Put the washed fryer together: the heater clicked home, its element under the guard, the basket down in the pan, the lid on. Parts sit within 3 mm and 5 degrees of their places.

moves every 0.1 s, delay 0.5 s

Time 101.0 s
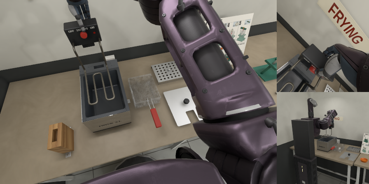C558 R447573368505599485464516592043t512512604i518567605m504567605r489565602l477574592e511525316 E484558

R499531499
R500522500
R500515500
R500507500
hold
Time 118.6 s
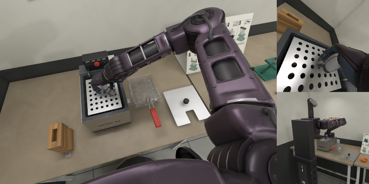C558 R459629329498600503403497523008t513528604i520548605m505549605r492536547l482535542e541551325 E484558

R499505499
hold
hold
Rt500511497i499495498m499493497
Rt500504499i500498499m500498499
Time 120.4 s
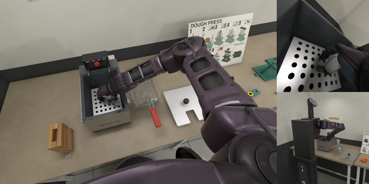C558 R459648330498600503403497523023t513522605i520557605m505557605r492534553l482533547e538568323 E484558

R499482498
R502470502500502500500
R509463508499507499500e509467505
R517457516498513497500e517463503
R524451523498518496500e522460501
R529449528497522496500
R532451530497524495500
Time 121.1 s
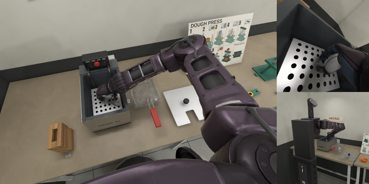C558 R459645330497600503403497523023t513522605i520557605m505557605r492534556l482533550e539566324 E484558

R533460531496525495500
R533475532496526495500
R534494533496527496500
R535512534496526496500
R534529533495525497500
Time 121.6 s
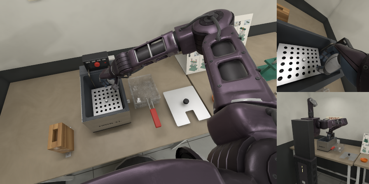C558 R468624339502600500411501545023t513522605i520557605m505557605r492534556l482533550e548549325 E484558

R534541533495525497500
R531546529496523497500e494525503
R527546525497521498500
R519538518498515499500
R510530509499508499500
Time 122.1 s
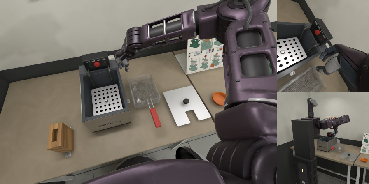C558 R485615355507599491440512579023t513522605i520557605m505557605r492534556l482533550e556542323 E484558

R503519503500503499500
R499509500
R499502499
hold
hold
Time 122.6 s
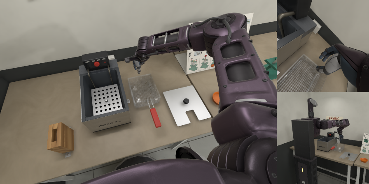C558 R500635369505598480473520594023t513522605i520557605m505557605r492534556l482533550e554554323 E484558

R500510499t500505500i500495500m500495500
R500521498
R500525498t500505500i500495500m500495500
R500521499t500505500i500495500m500495500
R500512499t500504500i500495500m500495500
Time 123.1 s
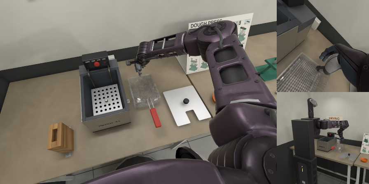C558 R501641370505598480476521595023t513522605i520557605m505557605r492534556l482533550e552557324 E484558

Rt500505500i500495500m500495500
Rt500505500i500494500m500495500
Rt500505500i500494500m500495500
R499500499i499498500m500500499
Rt502520491i497490495m499491494r500500499l500500499
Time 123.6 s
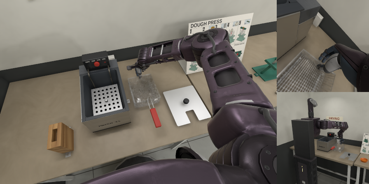C558 R501649370505598480476521595011t513528605i520551605m505551605r492534556l482533550e550563323 E484558

Rt506538475i495481489m498482488r500500497l500500498
Rt509546460i493475483m498477484
Rt509545461l501500498
Rm498477484r500500498l501500498
Rr500500498
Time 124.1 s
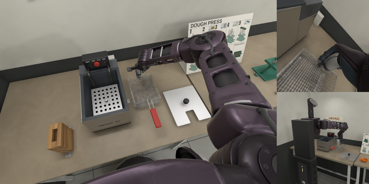C558 R501651370505598480476521595001t513532605i521545606m506545606r492534556l482533550e550564323 E484558

Rr500500498l500500498
hold
R500492499r499500498l500500498
R500479499
R499462499r500500498l500501499
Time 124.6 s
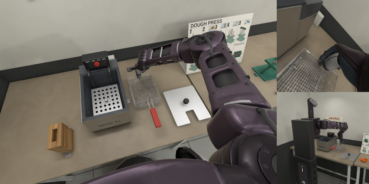C558 R501651370505598480476520595000t513534604i520543605m505544604r492534552l483533546e550564323 E484558

R499449498
R499439498e514462500
R499436498e512461498
R497438498r500501499l500501499e510464496
R493438496e505465496
R483445491
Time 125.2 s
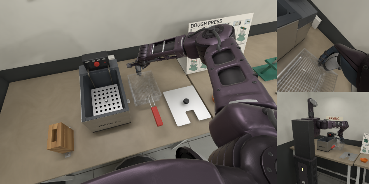C558 R501641370505598481476520595000t513534604i520543605m505544604r492534549l482533544e552560323 E484558

R468455485499501500500
R455471480m498477484r499501499
R447486477498501499500
R443496476
R443499475498501500500
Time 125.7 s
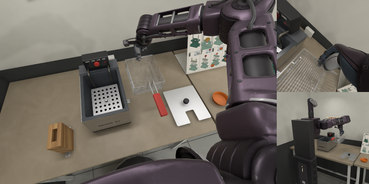C558 R500611369505598481476519595000t513534604i520543605m505544604r492535548l482535543e558542322 E484558

R445499475498501500500
R447499475
R454499479498500500500
R465499484
R479499490
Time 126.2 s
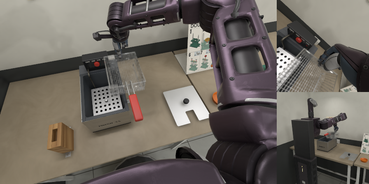C558 R477602359505598480477521595000t513534604i520543605m505544604r491535547l482535543e544534324 E484558

R491499495
hold
hold
hold
hold
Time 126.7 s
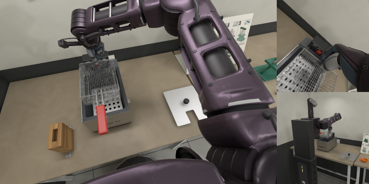C558 R455602350505597478478523595000t513534604i520543605m505544604r491535547l482535543e524536323 E484558

R499509497499500498500e494502499
R499520496499500496500
R499533496
R500539497
R501540497503500500500
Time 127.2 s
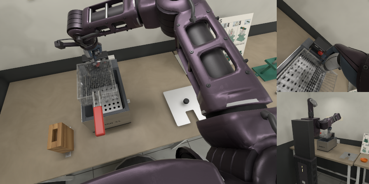C558 R453602349505597478478523595000t513534604i520543605m505544604r491535547l482535543e521536322 E484558

R501536496506500501500
R501528495507500502500e499518501
R500519495505500502500e504518502
R500509497503500501500e503513502
R500503498
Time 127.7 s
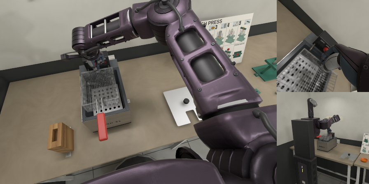C558 R453616348508597478478524595000t513534604i520543605m505544604r491535547l482535543e518541323 E484558

R500499499
Rt509545461i493476485m498478485r500501500
hold
R500501499
R499505499500500499500
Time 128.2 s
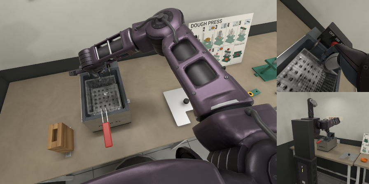C558 R454627348506599487478514597000t513534604i520543605m505544604r491535547l482535543e518550323 E484558

R499507499501500498500
R499506499503500499500
R500504499504501500500
R500503499504501501500e500506500
R499503500504501501500
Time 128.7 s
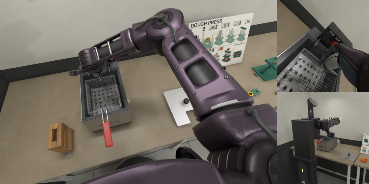C558 R454627348506599487478514597000t513534604i520543605m505544604r491536547l482535543e518550323 E484558

R499503500504501501500e502511500
R500503500505501500500
R500502499505501501500
R499502499505501501500
R499503499505502501500
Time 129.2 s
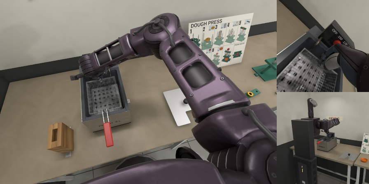C558 R453630348506600493479508597000t512535604i520543605m505544604r491536547l482535543e516553323 E484558

R499503499505502501500
R499503499504501501500
R500502499503501500500
hold
R500500499501500500500t509543463i493475483m498476483
